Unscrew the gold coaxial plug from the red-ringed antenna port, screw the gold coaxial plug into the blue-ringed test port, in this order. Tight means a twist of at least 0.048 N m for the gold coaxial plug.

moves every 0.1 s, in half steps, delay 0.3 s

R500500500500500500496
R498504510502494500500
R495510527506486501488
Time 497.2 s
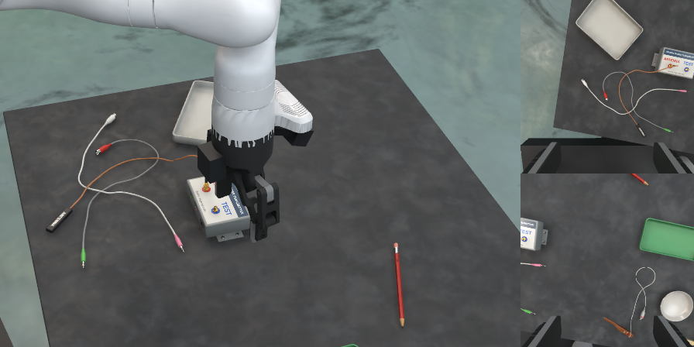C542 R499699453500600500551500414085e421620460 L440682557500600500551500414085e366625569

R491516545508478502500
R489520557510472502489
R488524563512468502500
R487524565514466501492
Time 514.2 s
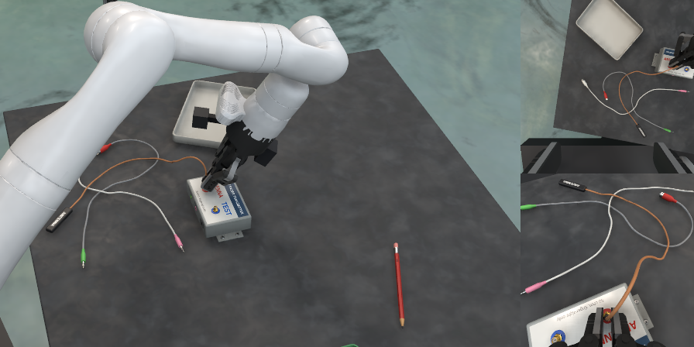C542 R486750524450586498496500600008e464657486 L441682557500600500551500414085e366625569

hold
hold
R500500500
R500500500500502500507
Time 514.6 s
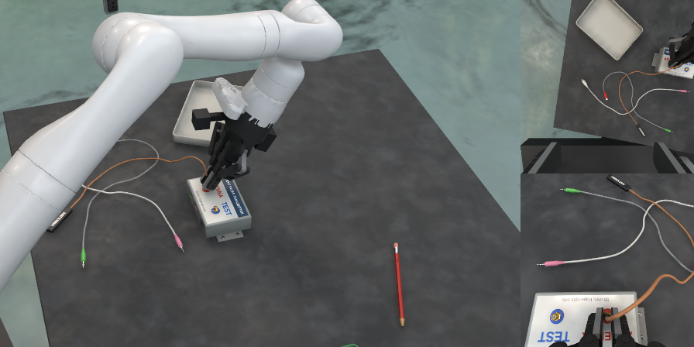C542 R486750524452586483468500595008e464662490 L440682557500600500551500414085e366625569

hold
R500500500500504500500
R500500500500510500500
R500500500500516500500
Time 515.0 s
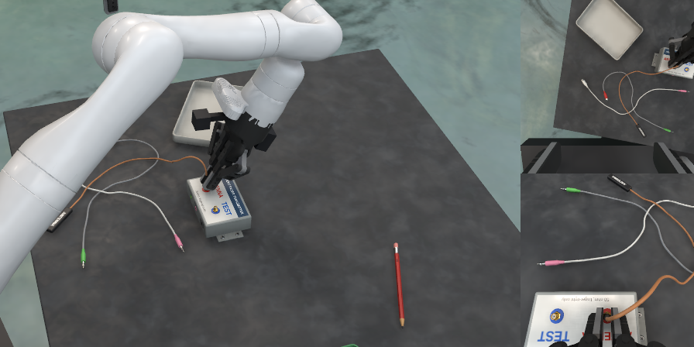C542 R486750524452586484468500595008e464662490 L440682557500600500551500414085e366625569

R500500498500530500500
R501500496500544500500
R503500496500552498500
R500498498502554500500
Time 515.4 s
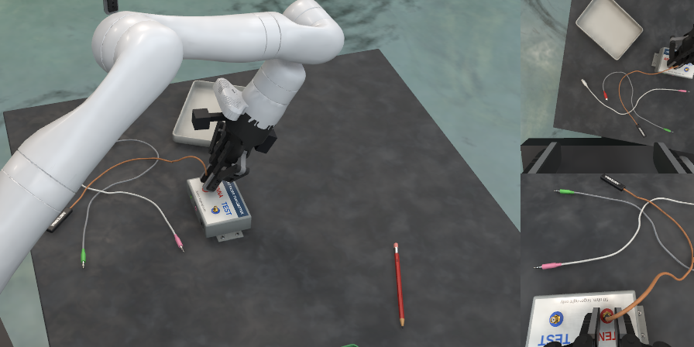C542 R486750524451586487475500597015e464660489 L440682557500600500551500414085e366625569

R498498498502554500500
R503500494500554500500
R498498498500552500500
R498498498500552498500
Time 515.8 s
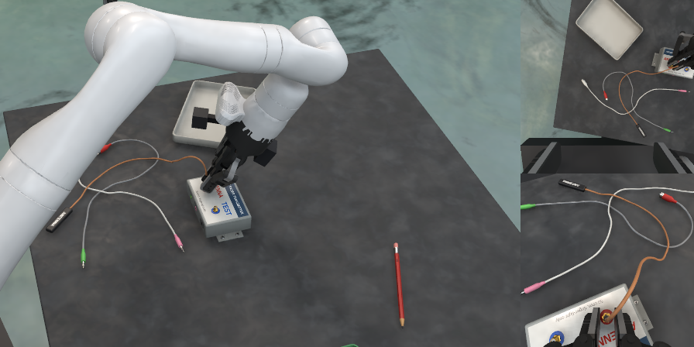C542 R486750524450586505511500599015e463652482 L440682557500600500551500414085e366625569

R500498498500552498500
R498498498500552500500e461462482
R498500498500552500500
R498498498500552498500
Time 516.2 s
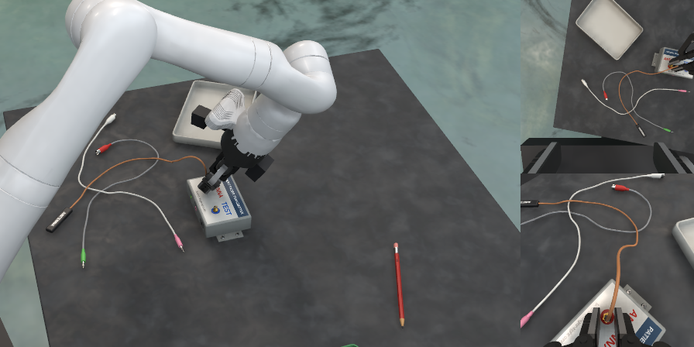C542 R486750523456587525550500587015e457643475 L440682557500600500551500414085e366625569

R498500498500552498500
R496498497500552500500
R496500499500552500500
R498498500500554498500
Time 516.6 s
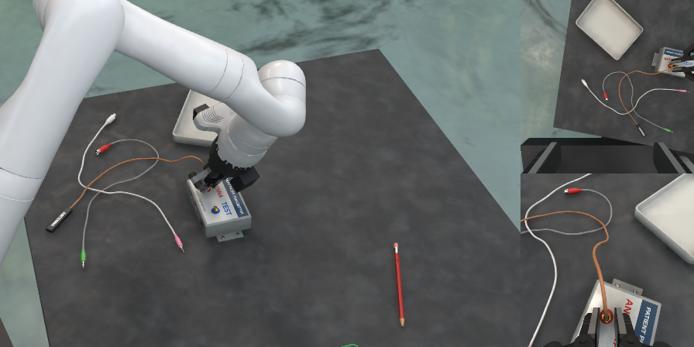C542 R486750523469586540580500560015e449635471 L441682557500600500551500414085e366625569

R496500499498554498500
R496500499498552500492
R496500499500552500500
R498498500500548498500
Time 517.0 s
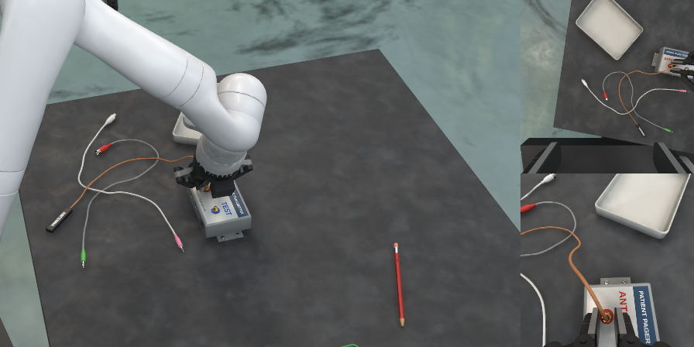C542 R485750523488586549597500524015e439628467 L440682557500600500551500414085e366625569

R498498500500528498500
R500500502498502500500
R502500500500476502500
R502500500500458500500
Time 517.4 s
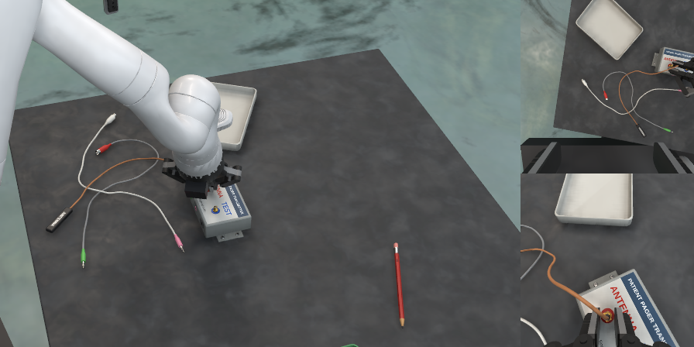C542 R484750522509586550598500482009e427623464 L440682557500600500551500414085e366625569

R504500501500448498497
R504500503500446500500
R504500503500446500500
R502500502502446498500
